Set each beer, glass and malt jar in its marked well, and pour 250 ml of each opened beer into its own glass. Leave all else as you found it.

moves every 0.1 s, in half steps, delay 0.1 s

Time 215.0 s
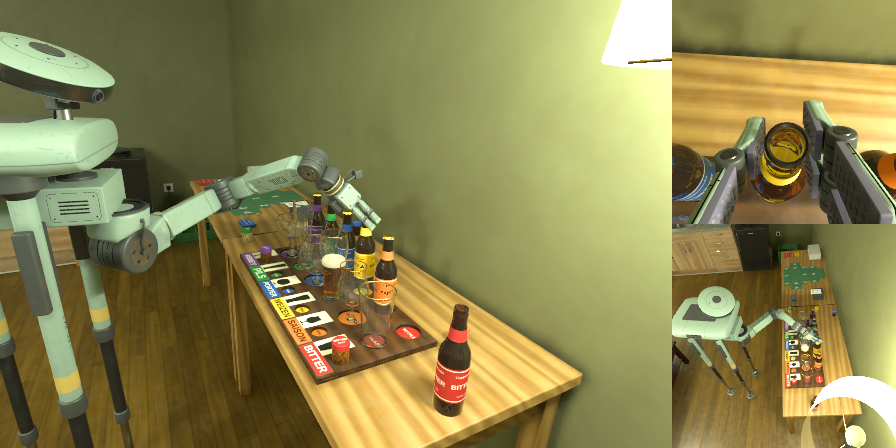C519 R524590523566570527544493411027e411579549

hold
hold
hold
R498502500
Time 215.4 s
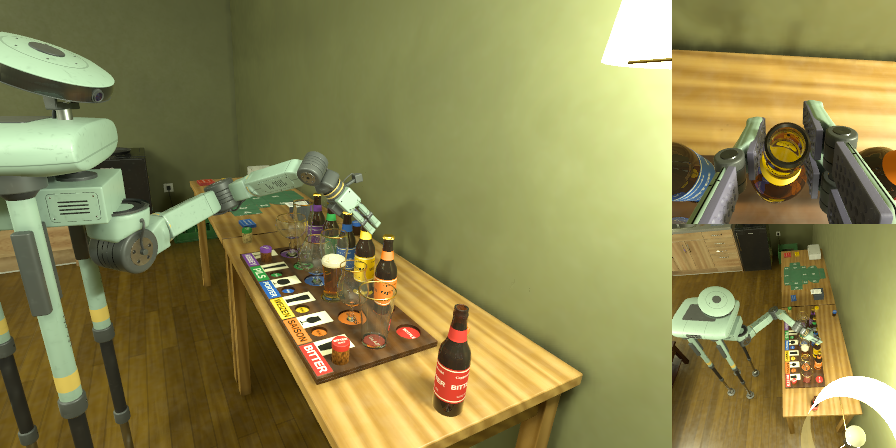C519 R525591523566570526543493410027e411579549

R496506502
R496508502
R498508500
R500508500
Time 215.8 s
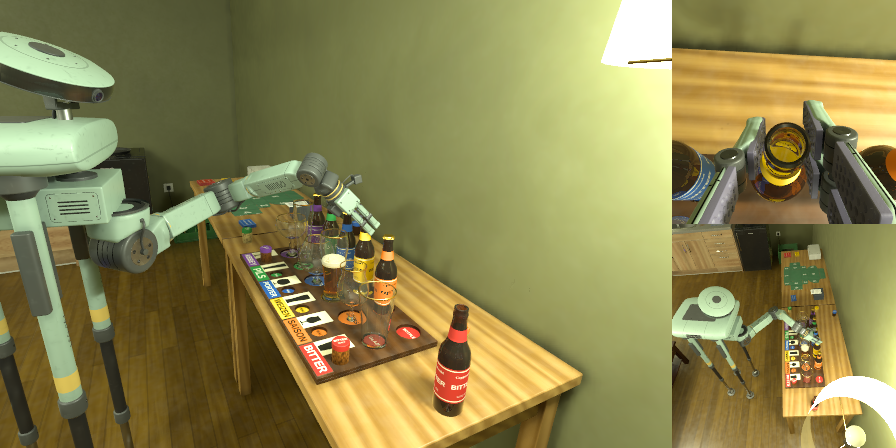C519 R524592523566570526543493410027e410580550

R500508500
R498506500
R498506500
R500506500
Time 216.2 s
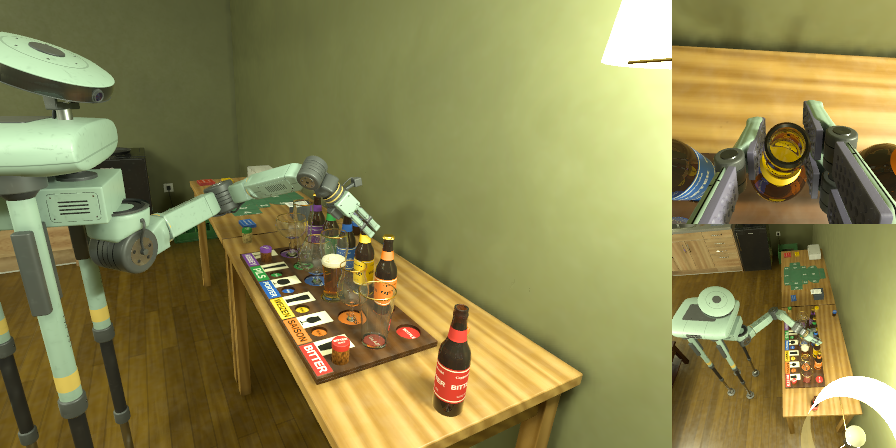C519 R524594523566570526543493410027e410581550

R500506500
hold
R498502500
hold
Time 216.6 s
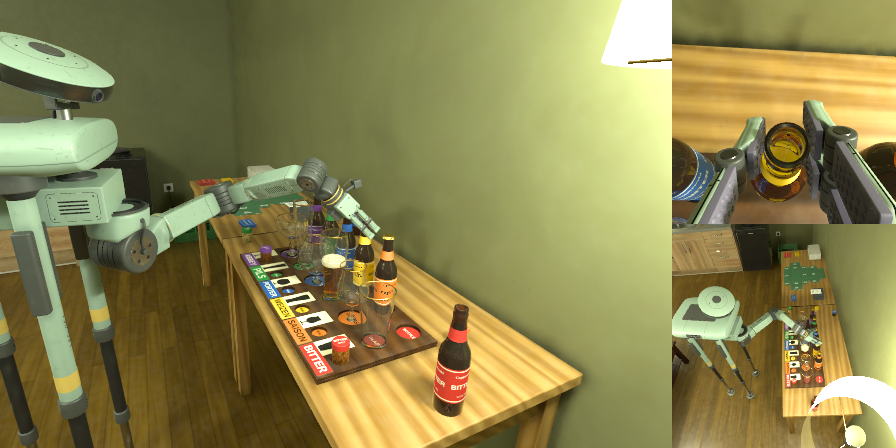C519 R524595523566570526543493410027e410581550

R500502500
R500500500500500500500
hold
hold
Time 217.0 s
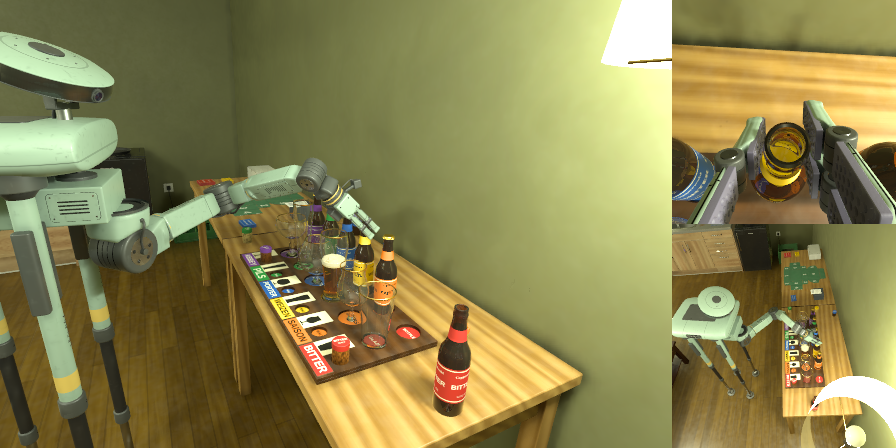C519 R524595523567570526543493410027e410581550

hold
hold
hold
hold
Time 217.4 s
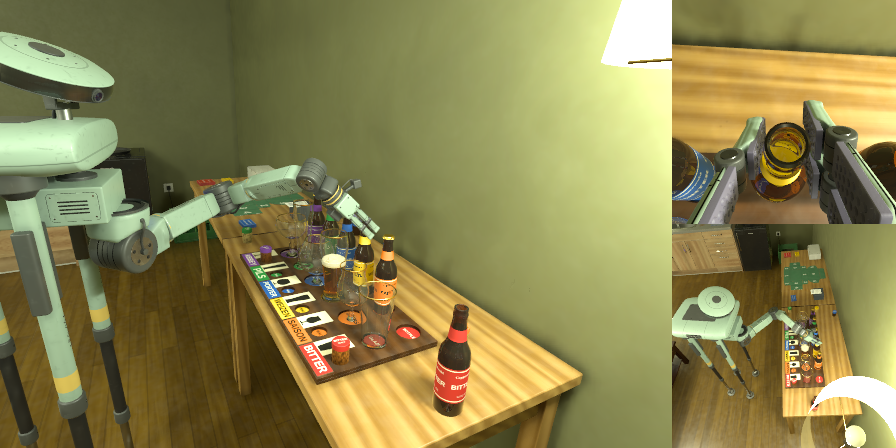C519 R524595523567570526543493410027e410581550

hold
R500498500500500500523
R500500500
hold
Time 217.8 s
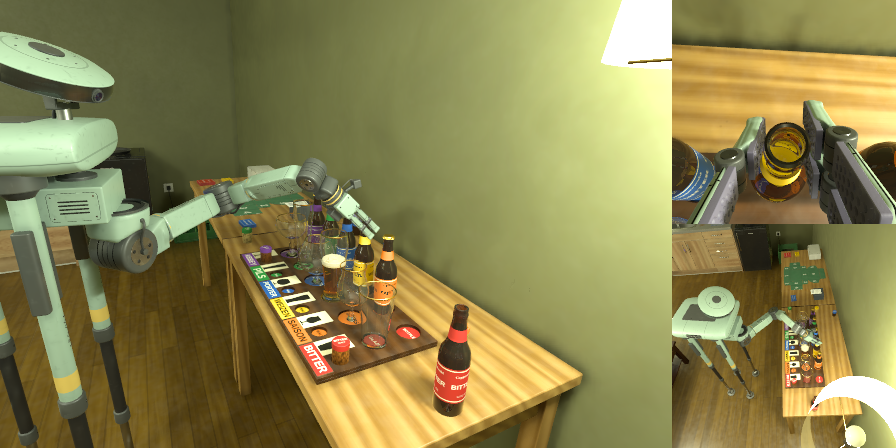C519 R524595523567570526543493410029e410581550

hold
hold
hold
hold
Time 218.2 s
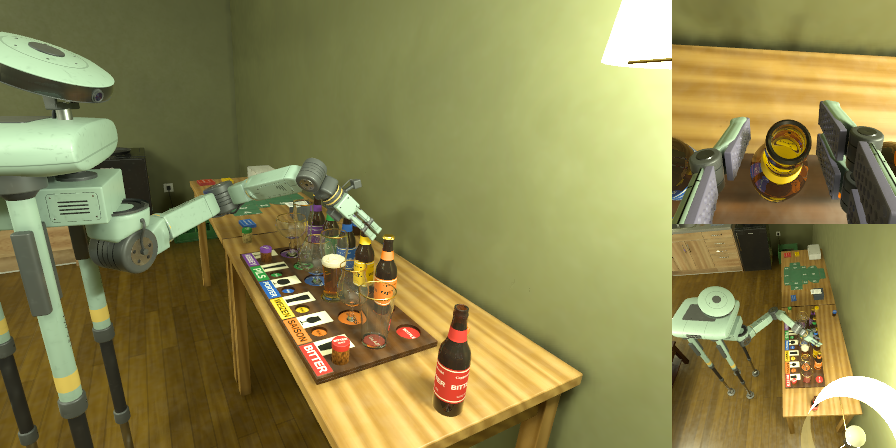C519 R524595523567570526543493410051e410581550

hold
R498478500500500502500
R496454498500500504507
R490428493
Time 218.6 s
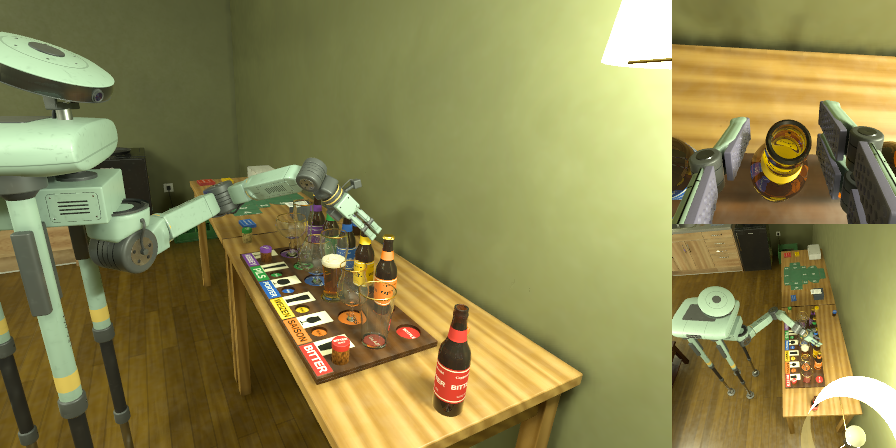C519 R524590523566571526543493410051e410578550

R480422497500498504516
R456434523500496504500
R434456554500494504500
R420480577500494504500
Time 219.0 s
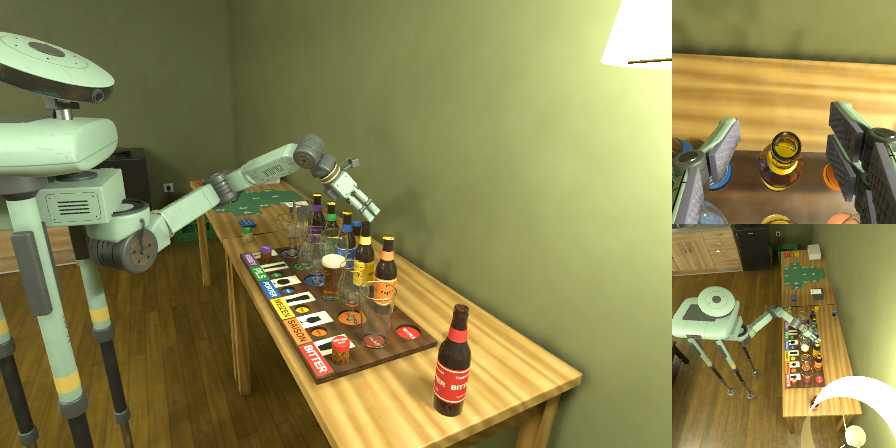C519 R515577527563572528546494411067e405571550

R416494580500496506500
R416500580500496506500
R416500578500496506500
R416502578500494506500
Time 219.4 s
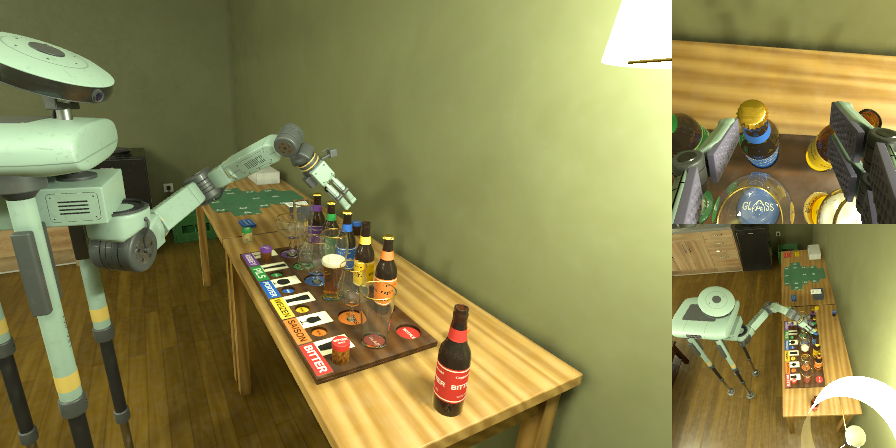C519 R500576541560574529548495412067e388574556

R414502582500494506500
R414502582500494504500e425524509
R414500582500494504500e427524505
R414500580500496506500e432520501
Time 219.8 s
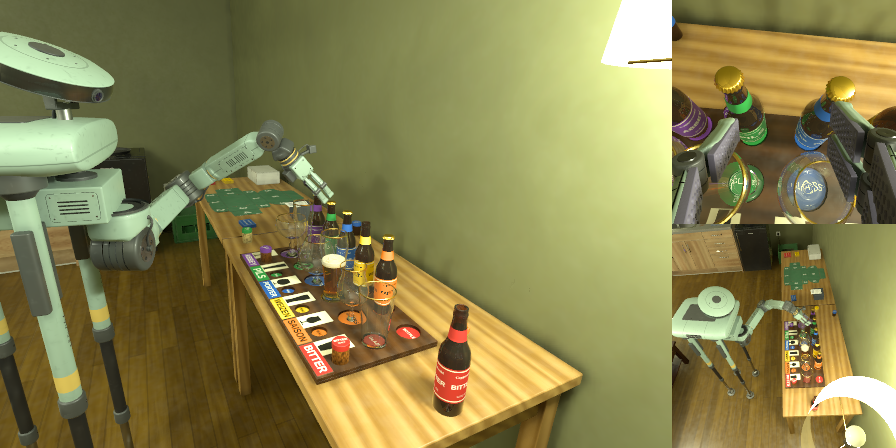C519 R481576560557576531552497415067e372579558

R414500580500496506500
R414500580500494506500
R414502580500494506500
R416502578500494506500
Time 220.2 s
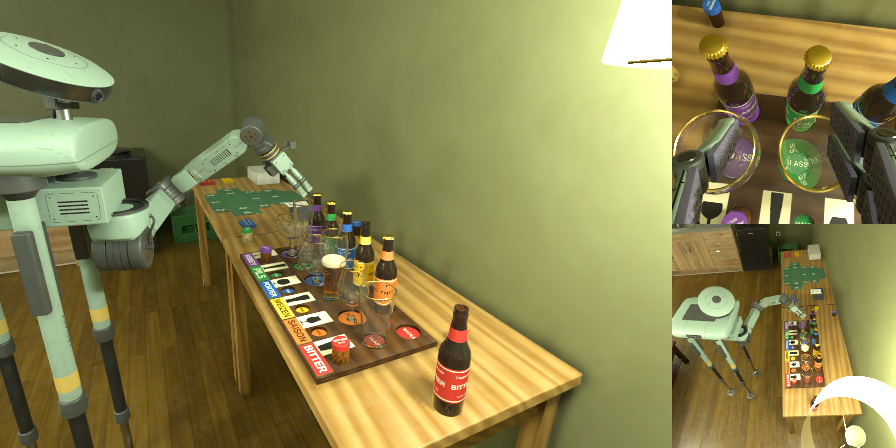C519 R463577577553578533555499416067e358582557

R416504578500494504500
R418516577498494504500
R421530575498496506500
R425546571498496506500
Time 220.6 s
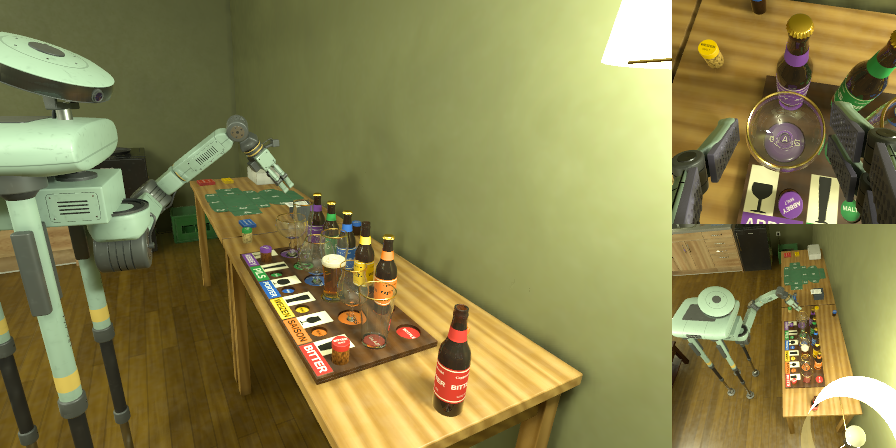C519 R446580593549581533557499418067e347586555

R429556565500494504500
R436562558500494504500
R442566552498494504500
R446566550498496504500
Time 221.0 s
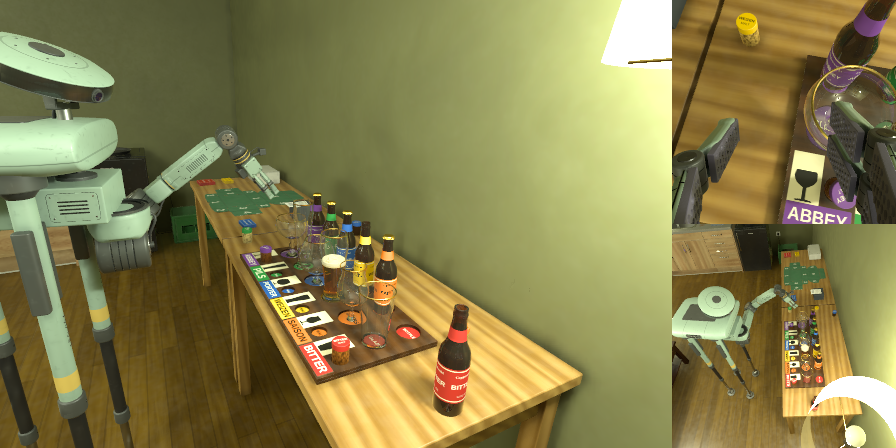C519 R434590604546582534560500420067e338594552

R448568549498496504500
R453564545498496504500e481544487
R453566543498496502500
R455562541498496502500
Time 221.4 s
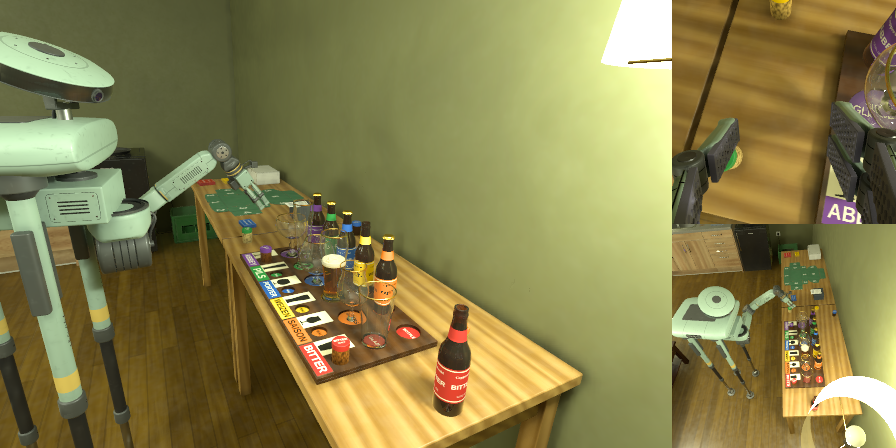C519 R424604614543584534562500422067e334603549

R455558539500496504500
R459556537500496504500
R459554537498496502500
R466546532498496502500
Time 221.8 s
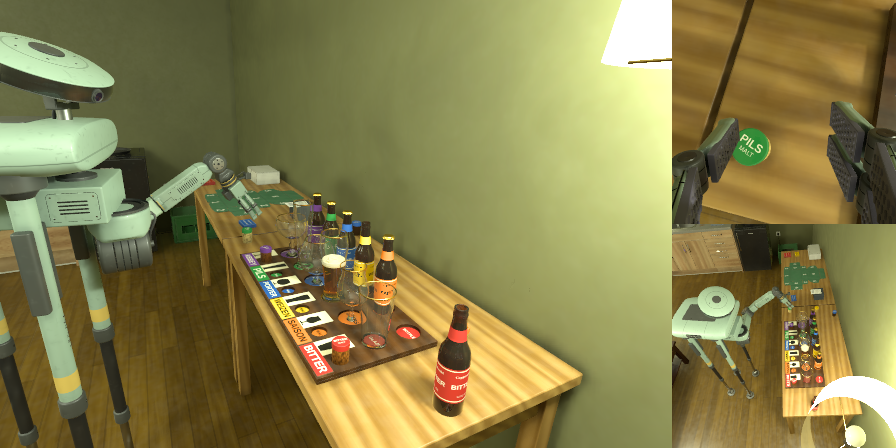C519 R415616622541585534564500423067e331608547

R470538526
R483524515
hold
hold
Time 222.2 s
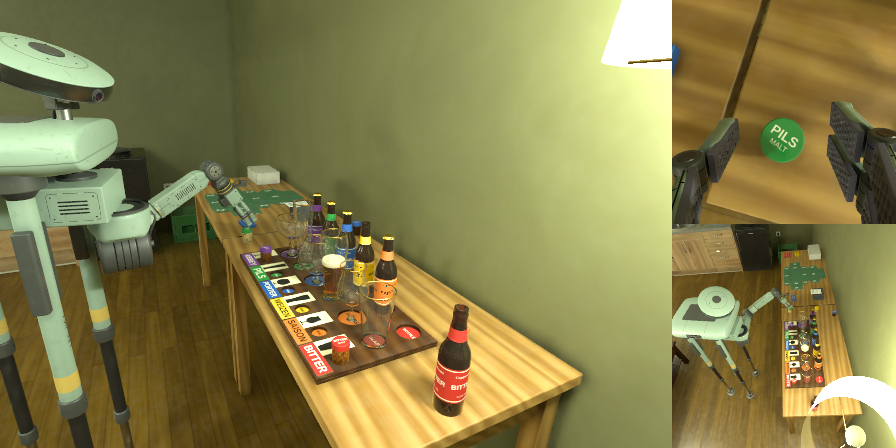C519 R410623627540585534565500424067e330611546

hold
hold
R504516502500500500497
R506532504
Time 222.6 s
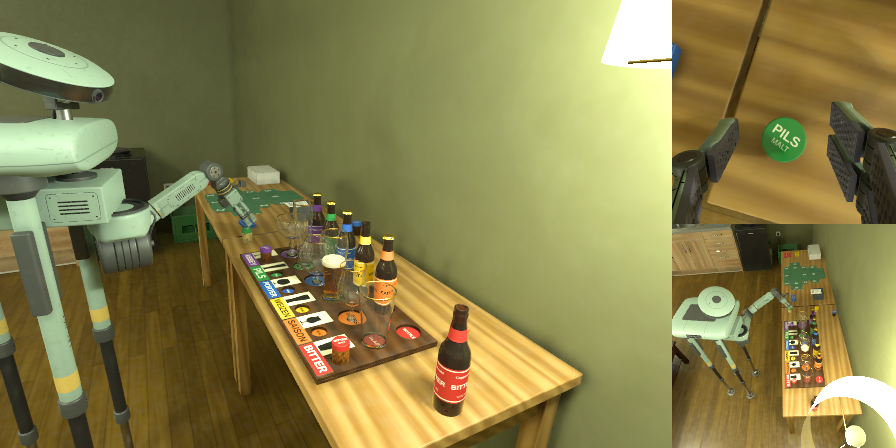C519 R410624627540585534565500424066e330611546

R506546504500500500496
R506546504502500500497
R504542504
R504534502
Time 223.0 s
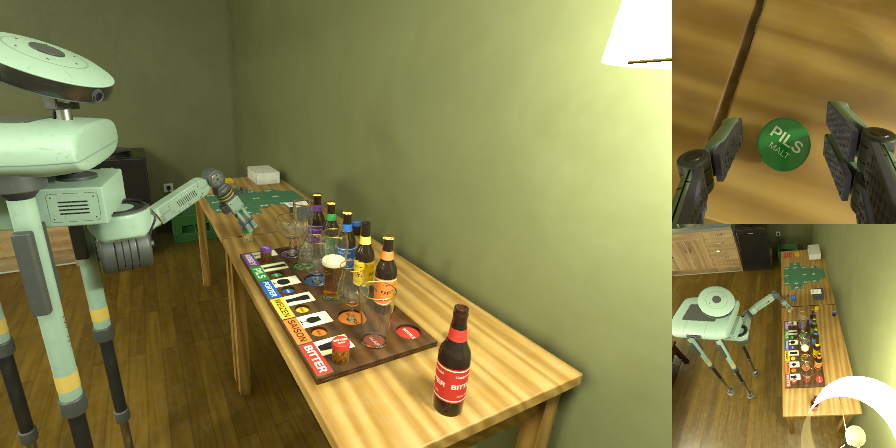C519 R411632628540585535565501424061e331616544

R502520502
hold
hold
R500500500500500498468
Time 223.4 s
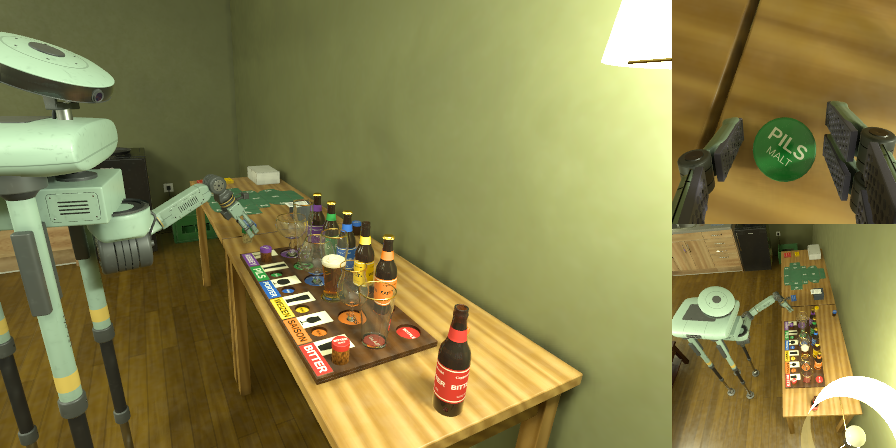C519 R411636628540585535565501424061e331617544

hold
hold
R500498500
hold
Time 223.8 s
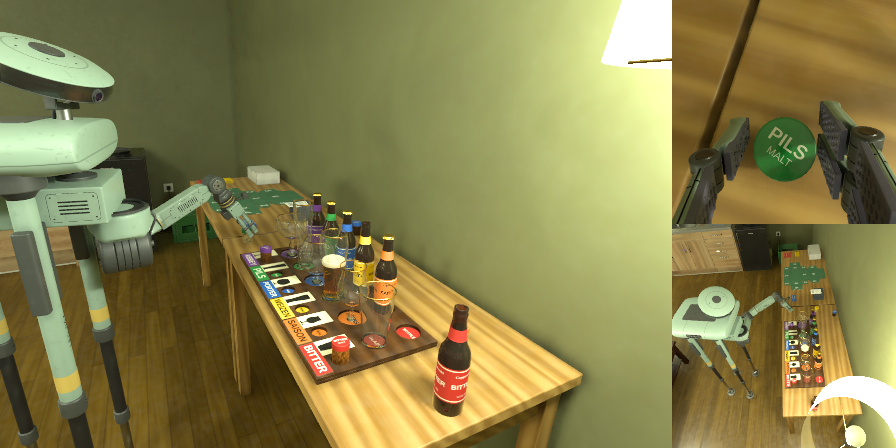C519 R411636628540585535565500424040e331618544

hold
hold
hold
hold
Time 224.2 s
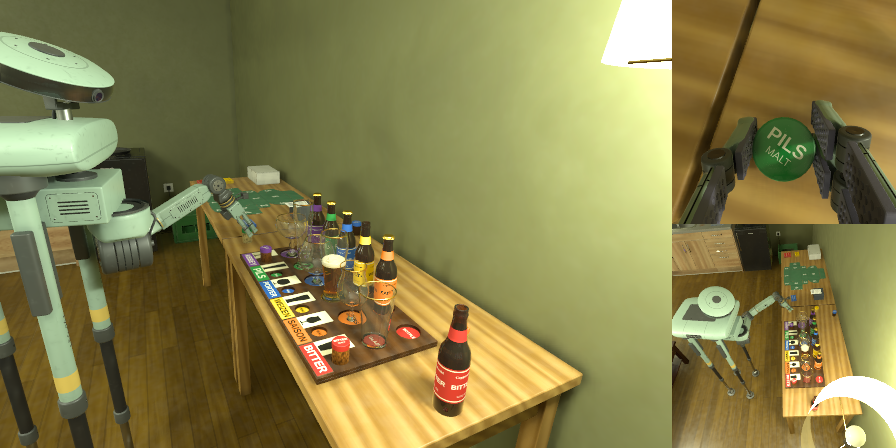C519 R411636628540585535565500424040e331618544

hold
R500494500
R500488500
R500478500
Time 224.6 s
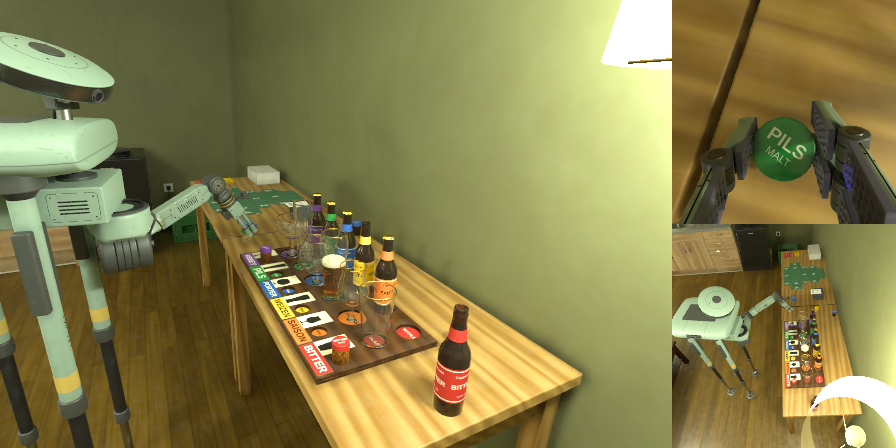C519 R411635628540585535565500424039e331617544

R500470500
R500468500
R500474498
R500484498
